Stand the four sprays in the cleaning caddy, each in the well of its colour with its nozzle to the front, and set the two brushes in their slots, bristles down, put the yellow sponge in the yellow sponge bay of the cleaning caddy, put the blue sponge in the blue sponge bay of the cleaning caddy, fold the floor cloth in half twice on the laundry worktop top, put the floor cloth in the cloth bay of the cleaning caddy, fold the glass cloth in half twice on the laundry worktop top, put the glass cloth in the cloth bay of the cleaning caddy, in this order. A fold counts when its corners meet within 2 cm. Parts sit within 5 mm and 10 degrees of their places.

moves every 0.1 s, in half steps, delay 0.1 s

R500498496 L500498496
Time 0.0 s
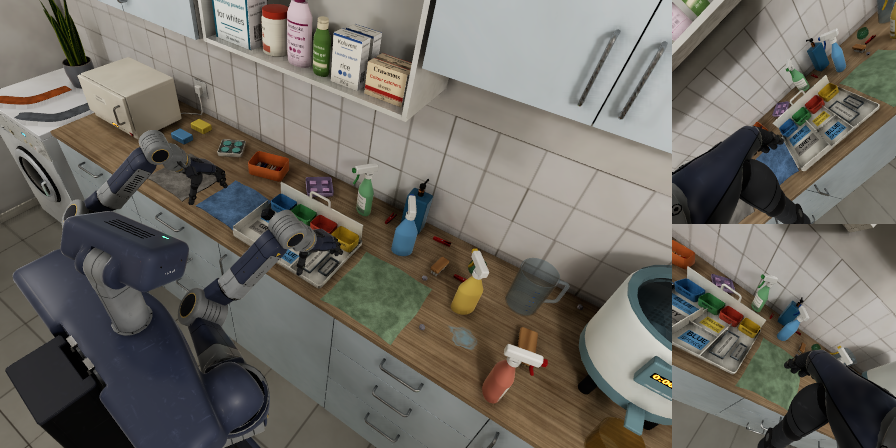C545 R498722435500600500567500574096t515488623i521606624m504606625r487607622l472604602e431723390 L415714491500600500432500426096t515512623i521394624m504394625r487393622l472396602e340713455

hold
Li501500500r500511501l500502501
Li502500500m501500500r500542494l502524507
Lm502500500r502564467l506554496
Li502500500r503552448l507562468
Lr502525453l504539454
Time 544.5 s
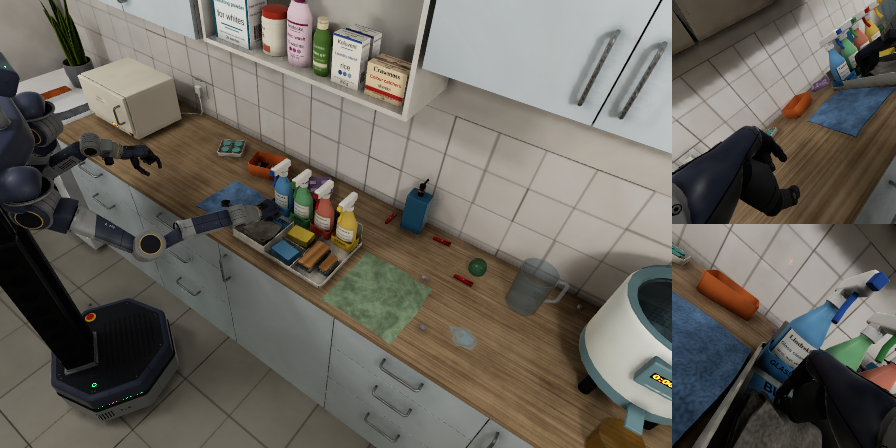C545 R454792548523593530554462575000t514540624i517550625m506543571r490540563l479539557e371746461 L334769586534593511421535450023t515480624i515427625m507456574r490460566l479461559e229772557

Rt502515495i503486494m500500497r500500497l500500498
Rm500500497l500500498
Rm500500497r500501497l500500498
Ri496490496m500500497l500501498
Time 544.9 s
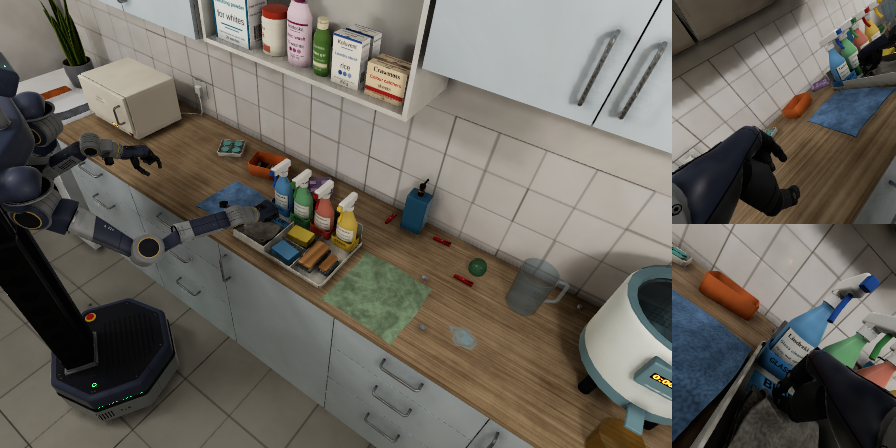C545 R453792546523593530554462575000t514543624i524547624m506544567r490540559l479539554e371746459 L334769586534593511421535450023t515480624i515427625m507456574r490460566l479461559e229772557

Rr500501498
Rm500501498r500501498
Rt505508498i498491496l500501499
Rm500501499r499501499l500501499
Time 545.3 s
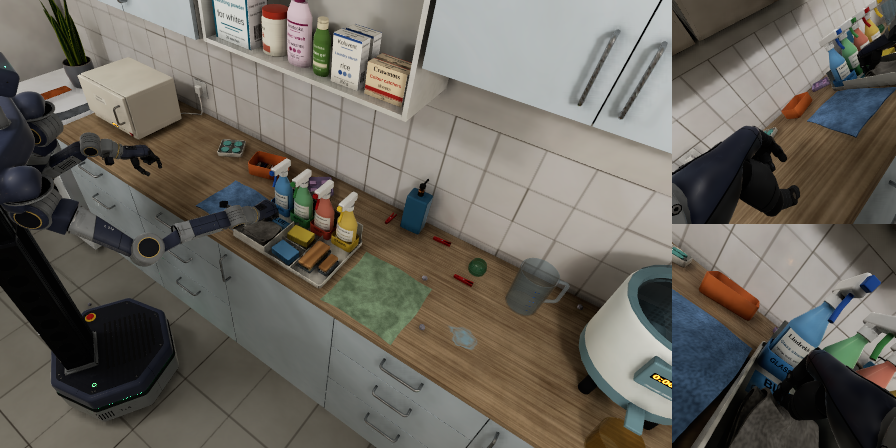C545 R453792546523593530554462575000t511548622i521545624m506544563r490541557l479540552e371746459 L334769586534593511421535450023t515480624i515427625m507456574r490460566l479461559e229772557

Rr499502499l500501499
hold
R496498498t505509497
R494498495
R492500489
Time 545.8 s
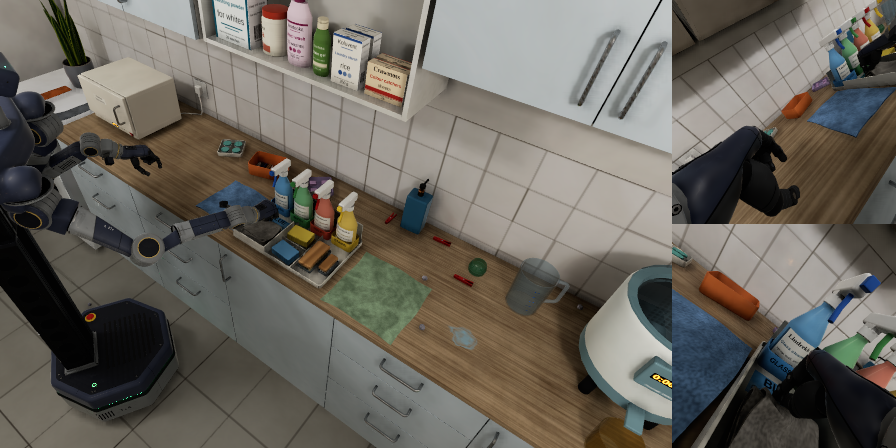C545 R453792546523593530554462575000t511548623i522544623m506545563r490543556l478541551e371746459 L334769586534593511421535450023t515480624i515427625m507456574r490460566l479461559e229772557

R491500486
R491498486
R490498488
R490500488
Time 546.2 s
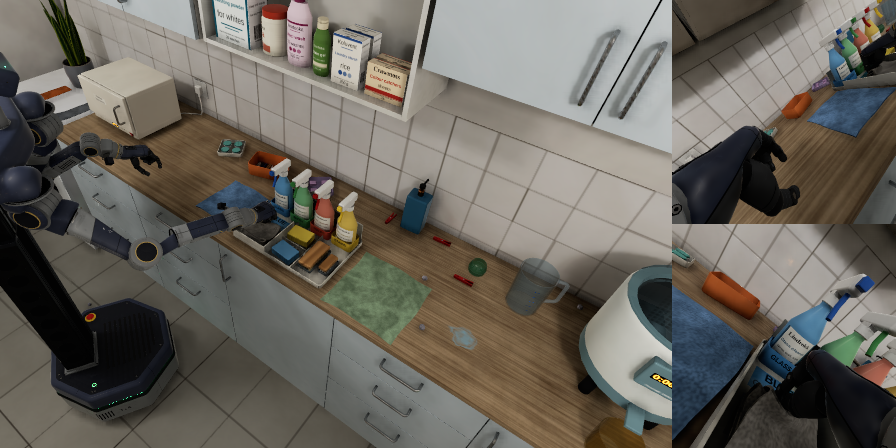C545 R451792543523593530554462575000t511548623i522544623m506545563r490543556l478541551e370747456 L334769586534593511421535450023t515480624i515427625m507456574r490460566l479461559e229772557

R490500488
R491500491
hold
R496498498
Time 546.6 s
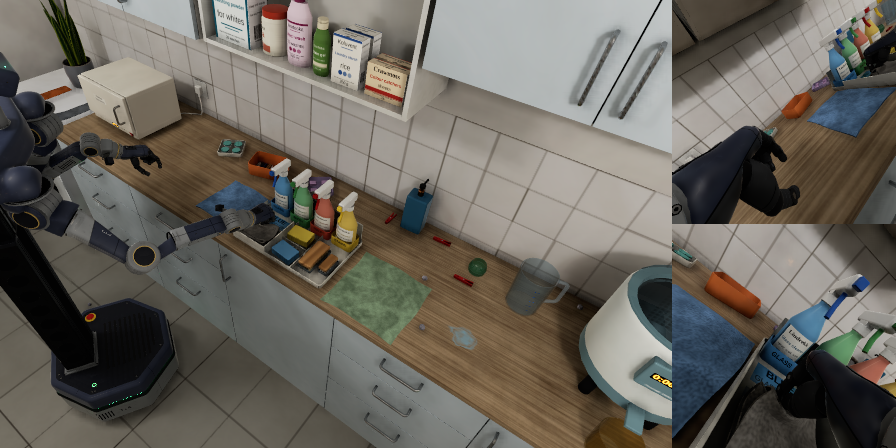C545 R450792541523593530554462575000t511548623i522544623m506545563r490543556l478541551e369749453 L334769586534593511421535450023t515480624i515427625m507456574r490460566l479461559e229772557

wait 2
R495494497
R494488495
R493486492
R493486492
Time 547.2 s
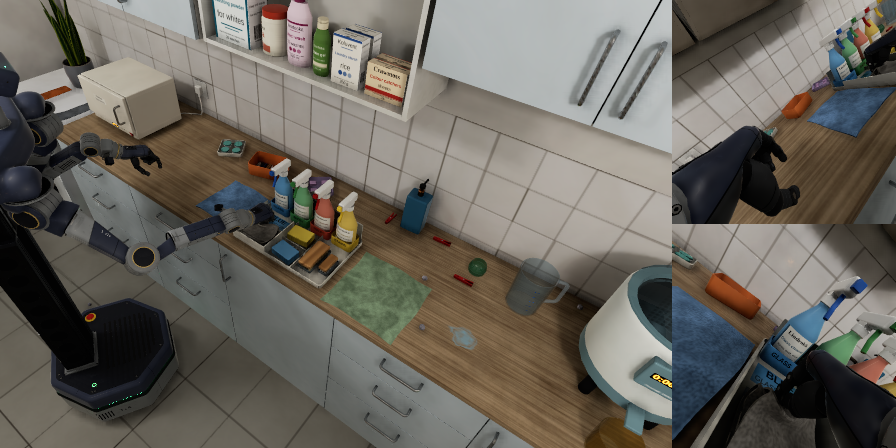C545 R449791541523593530554462575000t511548623i522544623m506545563r490543556l478541551e369749451 L334769586534593511421535450023t515480624i515427625m507456574r490460566l479461559e229772557

R493486492
R493482492
R495478493
R494476495
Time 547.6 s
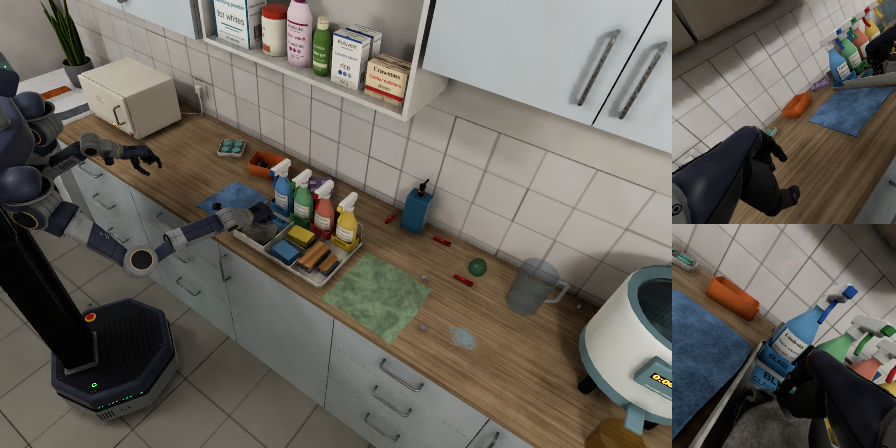C545 R448788539523593530554462575000t511548623i522544623m506545563r490543556l478541551e369748449 L334769586534593511421535450023t515480624i515427625m507456574r490460566l479461559e229772557

R492466494
R493456492
R489446490e508480480
R488442485e507478474
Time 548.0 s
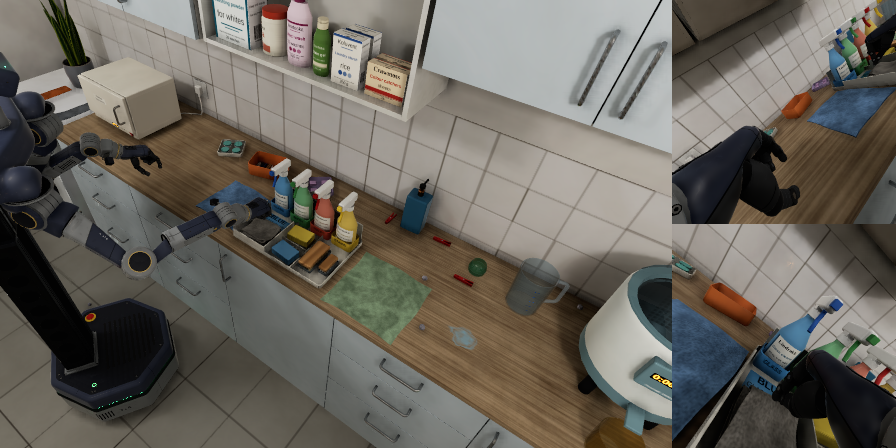C545 R447781538523593530554462575000t511548623i522544623m506545563r490543556l478541551e369747446 L334769586534593511421535450023t515480624i515427625m507456574r490460566l479461559e229772557

R486450484e505484478
R489462487t504495502i495507502m500499502r500499502l501499502e502490483
R492480494m500499506r500498505l501499505
R496492498m500499508r500498507l501498506
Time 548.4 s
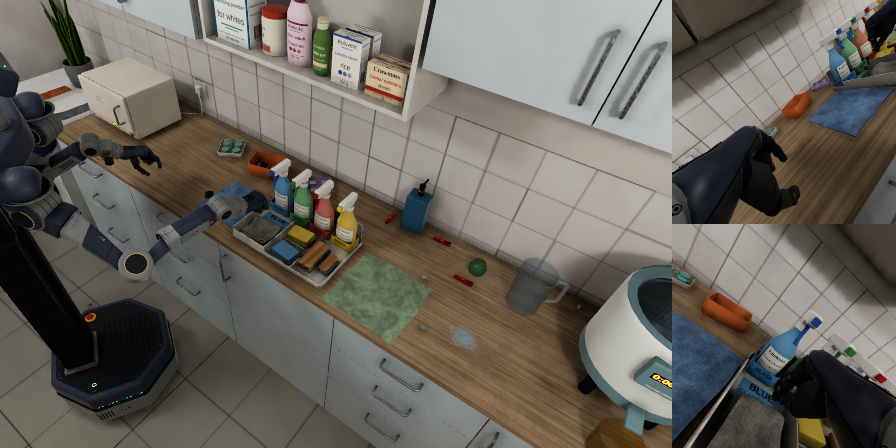C545 R445770535523592530554462575000t511548623i521545624m506545563r490543556l478541551e370743440 L334769586534593511421535450023t515480624i515427625m507456574r490460566l479461559e229772557

Rm500500507r500499506l500499505
Rt506498501i500505502m500500505r500499505l500499504
Rt506497501m500500503
hold
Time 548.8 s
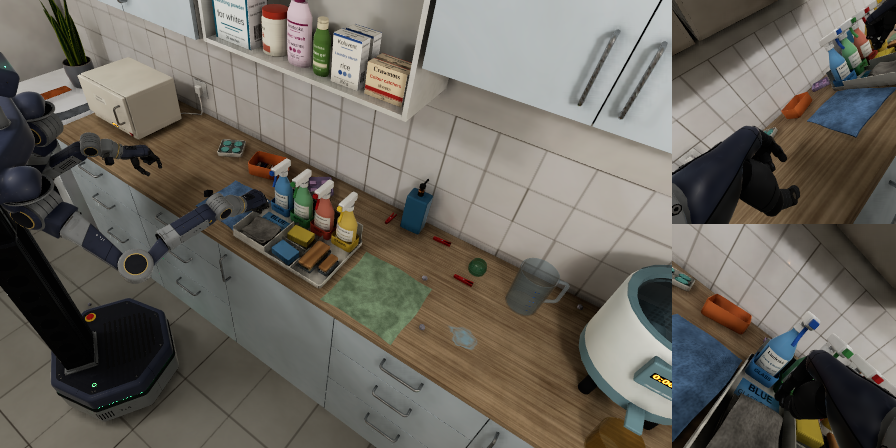C545 R445770534523593530554462575000t508545623i518547624m506544572r490541564l478539558e370743440 L334769586534593511421535450023t515480624i515427625m507456574r490460566l479461559e229772557

Rt506501499i501501500
R497500501i501500500m500500498r500500498l501500498
R503508511t505501500m500500497r500500497
R509516523m500500497l501500497
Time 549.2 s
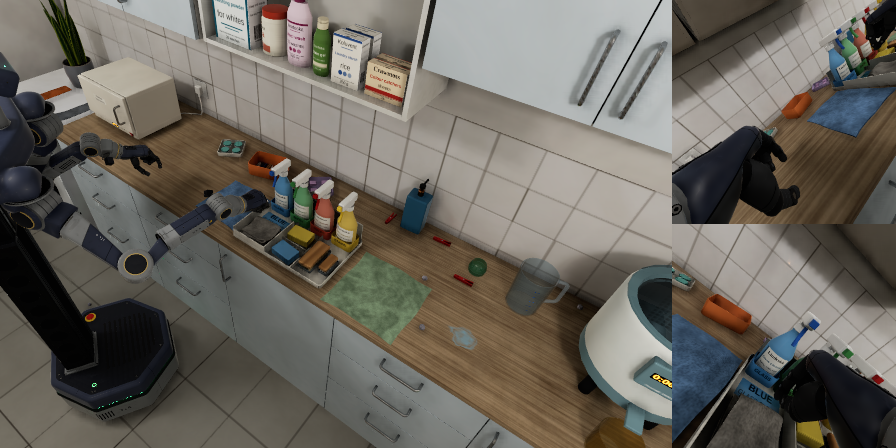C545 R445770535523593530554462575000t509546622i519546624m506544572r490540564l479539558e370743440 L334769586534593511421535450023t515480624i515427625m507456574r490460566l479461559e229772557

R515526537t504500500i500502501m500500497r500501498l500501498
R521534547r500501498
R521538547i501502501l500501499
R519536541t504498500i501503501
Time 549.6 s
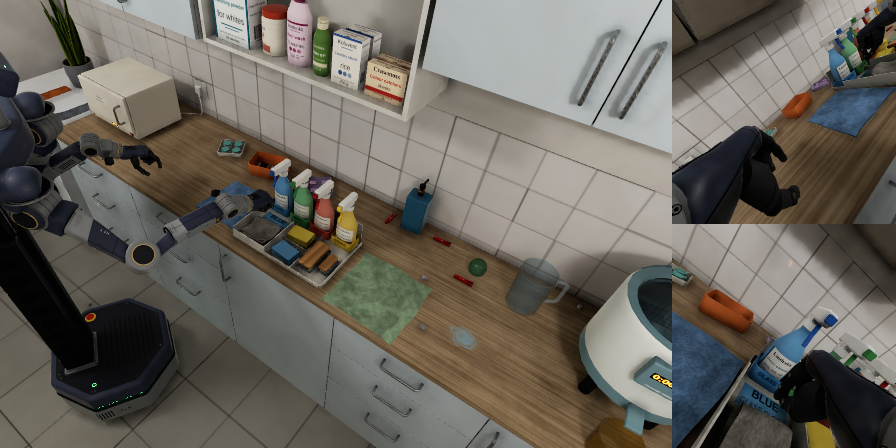C545 R449777543522593530554462575000t509546622i520547624m506544569r490541561l479540556e372743449 L334769586534593512421535450023t515480624i515427625m507456574r490460566l479461559e229772557

R516538531t503498501i500504501m500500501r500500501l500500501
R510538519i500504501m500500502
R504536509i500504501
R499532502r500500501
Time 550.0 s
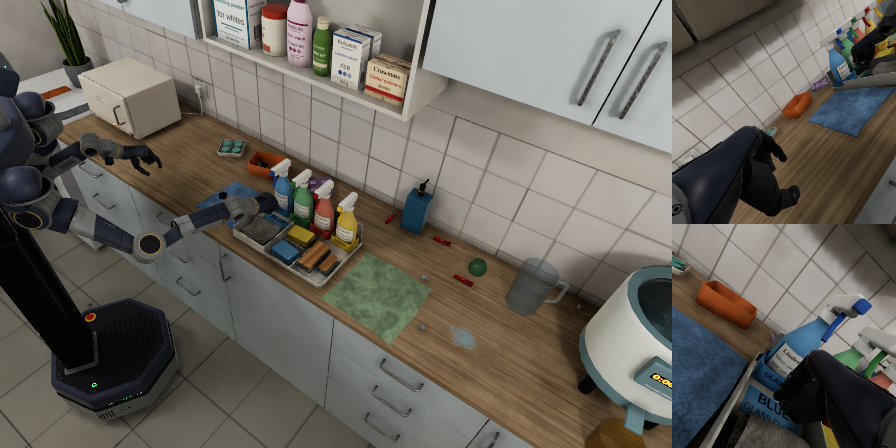C545 R453786550522593530554462575000t509544622i520545624m506544570r490541562l478540556e373743459 L334769586534593511421535450023t515480624i515427625m507456574r490460566l479461559e229772557

R496530498t503499500i501505502l501499501
R494526495i501506502m500500501r500500501
R492514489r500500501
R488504485t503501501i500499500e497504480
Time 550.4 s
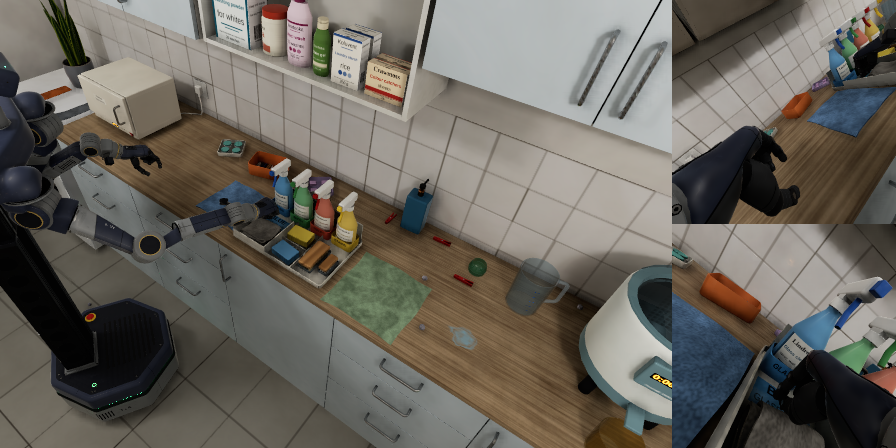C545 R452792549523593530554462575000t509545622i520547624m506544571r490541563l479539557e371746462 L334769586534593511421535450023t515480624i515427625m507456574r490460566l479461559e229772557

R485500481t504505500i500495498m500500499r500500499l500501499
R484498478t505510497i501490495m500500497r500500497l500500498
R485498481t505510497l501500498
R486498484t505509497m500500497r500500497l501501498
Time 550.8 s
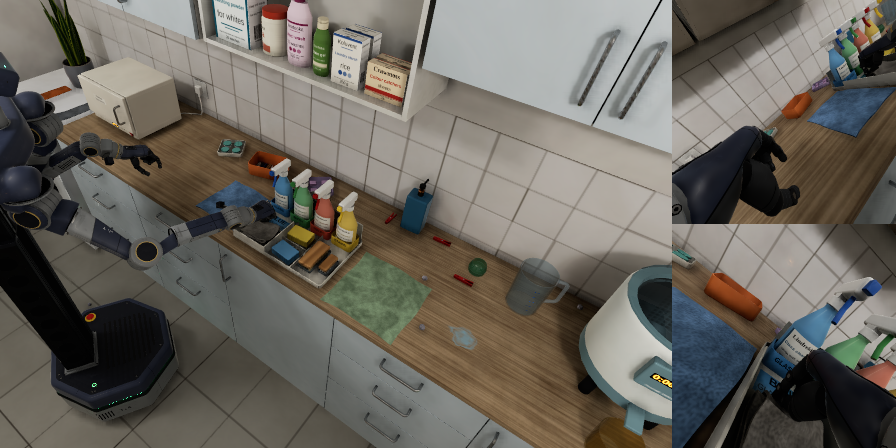C545 R450792545523592530554462575000t511549621i523541622m506544570r490541562l479540556e370748456 L334769586534593511421535450023t515480624i515427625m507456574r490460566l479461559e229772557

R488498485i498497499m500500497r500500497l501501498
R489498487t504505499i497496499m500500497l500500498
R489498487m500500497r500501497l500500498
R489498487i496493497m500500497l500500498
